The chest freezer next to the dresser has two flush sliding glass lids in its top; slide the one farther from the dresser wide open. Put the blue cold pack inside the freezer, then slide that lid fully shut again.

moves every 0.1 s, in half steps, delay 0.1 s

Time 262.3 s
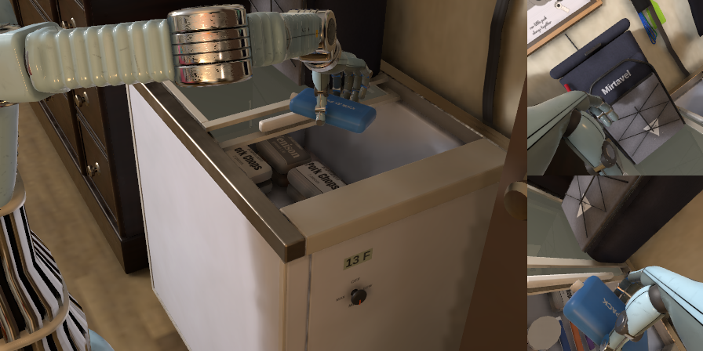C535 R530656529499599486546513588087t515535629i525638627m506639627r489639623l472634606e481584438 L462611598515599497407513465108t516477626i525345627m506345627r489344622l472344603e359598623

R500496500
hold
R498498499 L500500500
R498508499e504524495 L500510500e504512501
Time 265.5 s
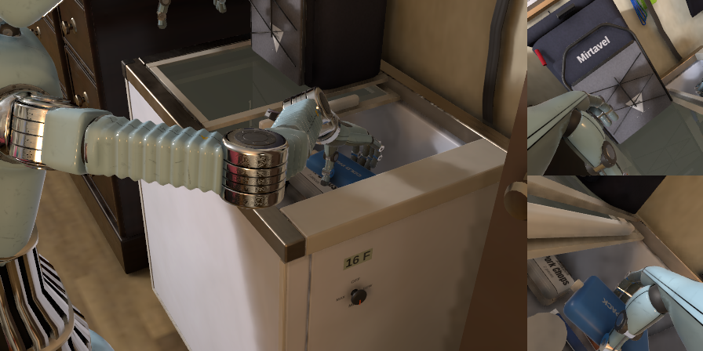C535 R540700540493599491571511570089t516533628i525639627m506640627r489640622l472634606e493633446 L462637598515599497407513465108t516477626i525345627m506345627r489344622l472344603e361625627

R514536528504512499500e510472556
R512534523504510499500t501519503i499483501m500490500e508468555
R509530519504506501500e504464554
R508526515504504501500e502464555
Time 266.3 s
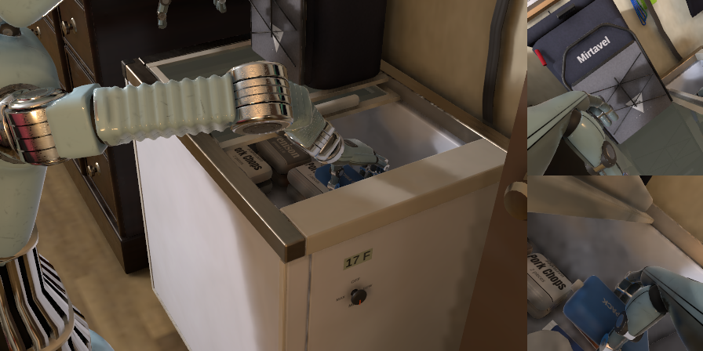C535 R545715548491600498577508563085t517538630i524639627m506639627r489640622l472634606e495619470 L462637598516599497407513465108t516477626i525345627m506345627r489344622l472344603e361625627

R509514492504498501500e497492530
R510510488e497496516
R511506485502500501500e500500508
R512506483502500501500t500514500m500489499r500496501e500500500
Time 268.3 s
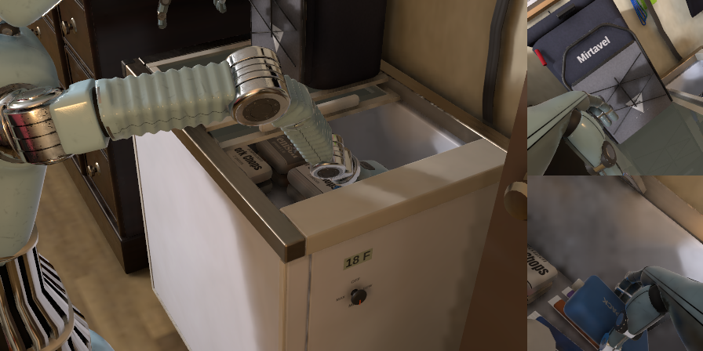C535 R554724543492600500583507556089t516534628i524639627m506640627r489640623l472634606e494620482 L462637598516599497407513465108t516477626i525345627m506345627r489344622l472344603e361625627

R519544493489528494500e491540543
R514554488489532494500e491554535
R501572475487538494500e491574522
R487582462487540496500e490582512
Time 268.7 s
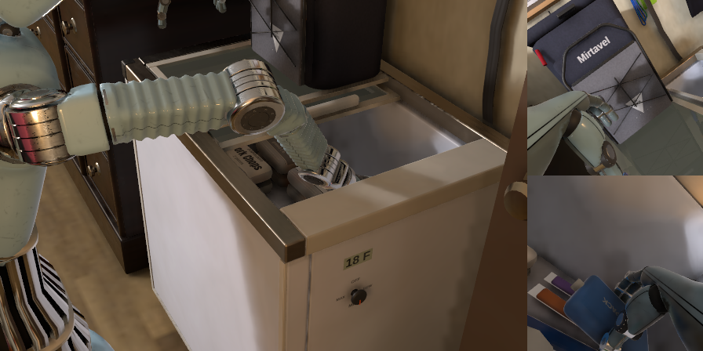C535 R558736540494600494594507534089t516534628i525640627m506640627r489641622l472634606e492630491 L462637598516599497407513465108t516477626i525345627m506345627r489344622l472344603e361625627

R472578456487538496500e487576508
R468564463489530496500
R474540477494518500500
R488514490
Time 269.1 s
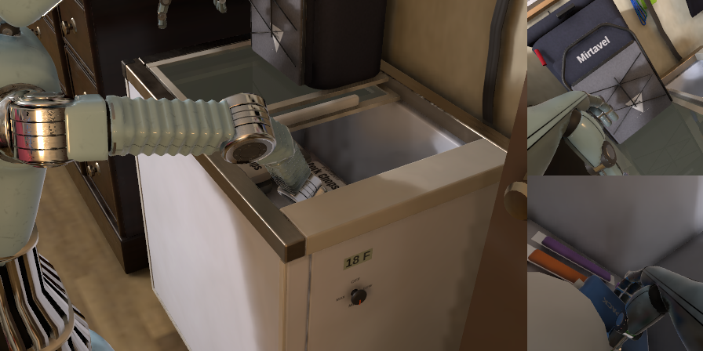C535 R552753532493599486599508508089t516534628i525640627m506640627r489641622l472634606e489646494 L462637598515599497407513465108t516477626i525345627m506345627r489344622l472344603e361625627

R497502497498502499500
hold
hold
R499502497t500515502i499485501m500491500
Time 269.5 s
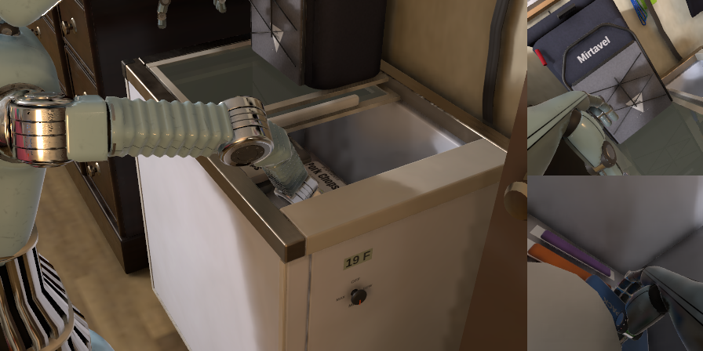C535 R552753531494599485600507506089t516535628i525640627m506640627r489641622l472634606e489648495 L462637598516599497407513465108t516477626i525345627m506345627r489344622l472344603e361625627

Rt500506502i500494501m500496500r500499500
Rt500499500i500501500m500501500r500501500l500501500
Rt500498500i500503500m500503500r500503500l500503500
Rt500496498i500505500m500505500r500504500l500504500
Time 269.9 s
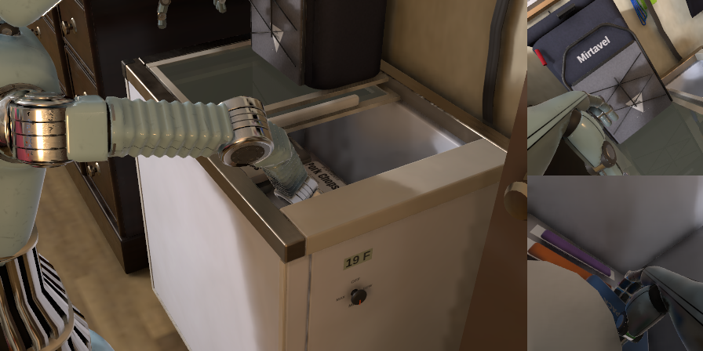C535 R552754531494599485600507506092t516533629i525641627m506642627r489642622l472634606e489648495 L462637598516599496407513465108t516477626i525345627m506345627r489344622l472344603e361625627

Rt500492498i500510500m500509500r500509500l500515500
Rt500495498i500508500l500517498
Ri500504500m500504500l500512498
Rl500504498
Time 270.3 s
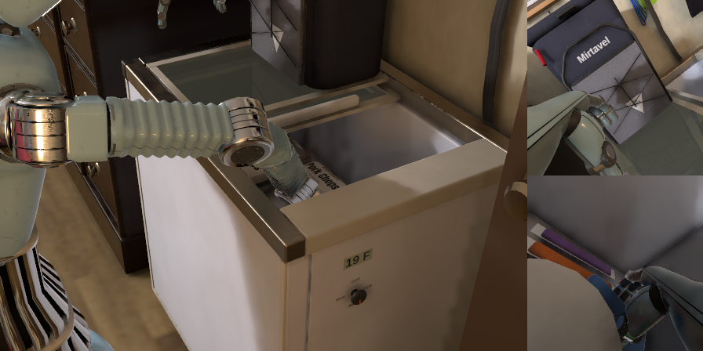C535 R552754531493599485600508506107t516527627i525651627m506650627r488651622l472653605e489648494 L462637598516599496407513465108t516477626i525345627m506345627r489344622l472344603e361625627

Rl501499501
Rt500499499
Rl501498502
R498498499l500500501
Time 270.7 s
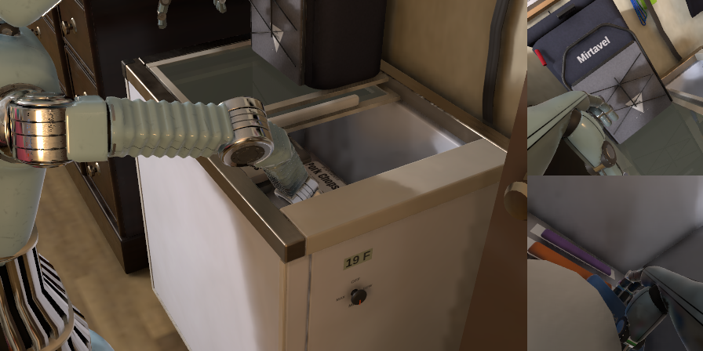C535 R552754531493599485599508506107t516528627i525651627m506651627r488651622l473653605e489648494 L462637598516599496407513465108t516477626i525345627m506345627r489344622l472344603e361625627

R498484499
R500464500500498500500e515472478
R507448504503494503500e521464459
R517438507506488506500e523462448
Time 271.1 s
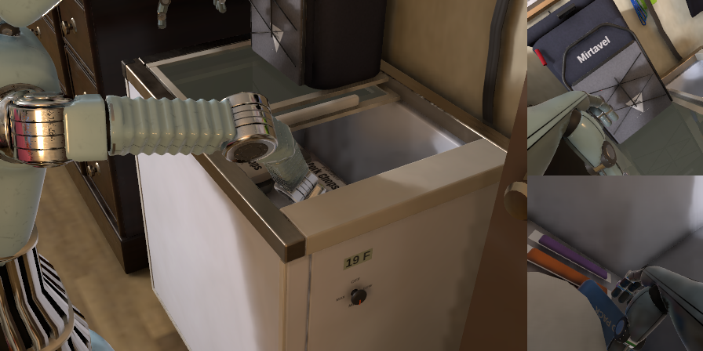C535 R551748531493599486599508508107t516527627i525651627m506651627r488651622l473652606e490645492 L462637598516599496407513465108t516477626i525345627m506345627r489344622l472344603e361625627

R529430515509480511500e520460443
R536428520512472514500
R527420515510468514500
R512408508505468510500
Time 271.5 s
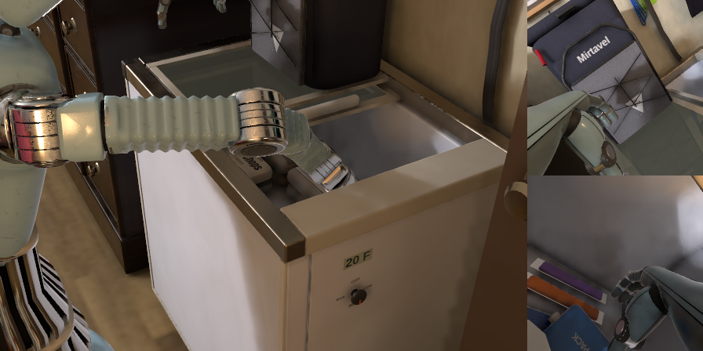C535 R558733535487599491596515525107t516527627i525651627m506651627r489651622l473652606e495636481 L462637598516599496407513465108t516477626i525345627m506345627r489344622l472344603e361625627

R489404496500468508500e503418457
R469404486494468506500e497410451
R457404482491468503500e491420441
R455406482489468503500t500497500i500504500m500504500r500504500l499504497e489438436
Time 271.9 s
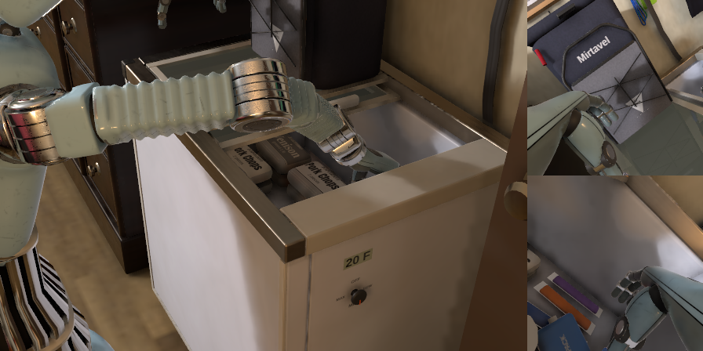C535 R554712533485598486585520548107t516527627i525651627m506651627r489651622l473652606e495618471 L462637598516599496407513465108t516477626i525345627m506345627r489344622l472344603e361625627

R456408486489468501500t500496499m500505500r500505500e484440445
R456410493488466498500
R459414498486466498500t500498500l500501499
R460418502485466495500
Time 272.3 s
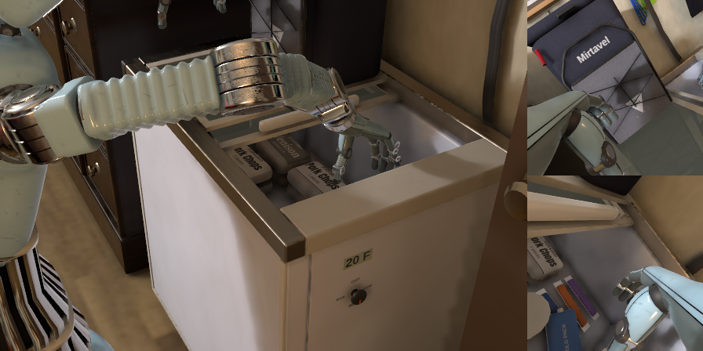C535 R545691531492596474571523566108t516525626i525655627m507655627r488656622l472656603e492605458 L462637598516599496407513465108t516477626i525345627m506345627r489344622l472344603e361625627

R461422504485468493500
R462422507485468493500e481462486
R463424505485468493500e481462488
R460426506485466493500e482466490
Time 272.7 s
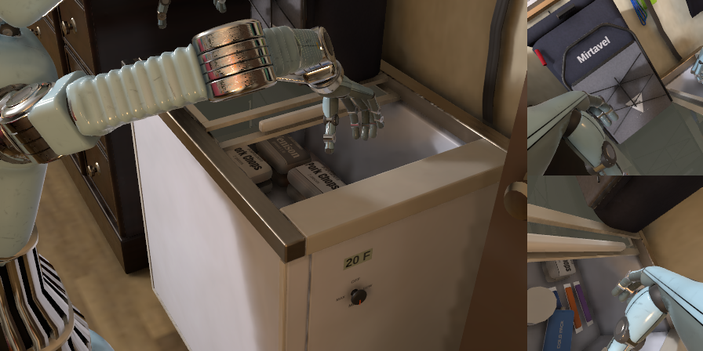C535 R537673532506593464554527580108t516523627i525655627m507655627r488656622l472656603e487596453 L462637598516599496407513465108t516477626i525345627m506345627r489344622l472344603e361625627

R451438510486466491500
R441452513488468490500
R428468517488468490500
R418482522489468488500
